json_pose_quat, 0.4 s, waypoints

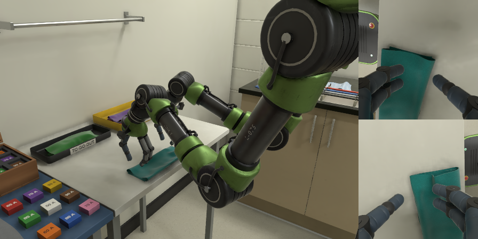R 606 -117 52, -5 0 -100, -99 9 5, 42, tips 0 -30 146, 12 29 147, -12 29 147. L 595 75 53, -4 0 -100, 100 8 -4, 42, tips 0 30 146, 12 -29 147, -12 -29 147. Base. Camera -16 733 549, 52 -77 -37, -82 -57 2
{"right": {"position": [0.606, -0.117, 0.052], "rotation": [0.016, 0.674, -0.738, -0.017], "gripper": 0.042, "thumb": [0.000, -0.030, 0.146], "index": [0.012, 0.029, 0.147], "middle": [-0.012, 0.029, 0.147]}, "left": {"position": [0.595, 0.075, 0.053], "rotation": [0.017, -0.677, -0.736, 0.013], "gripper": 0.042, "thumb": [0.000, 0.030, 0.146], "index": [0.012, -0.029, 0.147], "middle": [-0.012, -0.029, 0.147]}, "base": [0.000, 0.000, 0.000]}

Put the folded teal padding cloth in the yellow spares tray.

{"right": {"position": [0.559, -0.112, 0.046], "rotation": [-0.018, 0.674, -0.738, 0.019], "gripper": 0.059, "thumb": [0.000, -0.038, 0.146], "index": [0.012, 0.037, 0.147], "middle": [-0.012, 0.037, 0.147]}, "left": {"position": [0.555, 0.071, 0.048], "rotation": [-0.022, -0.677, -0.736, -0.017], "gripper": 0.058, "thumb": [0.000, 0.038, 0.146], "index": [0.012, -0.036, 0.147], "middle": [-0.012, -0.036, 0.147]}}
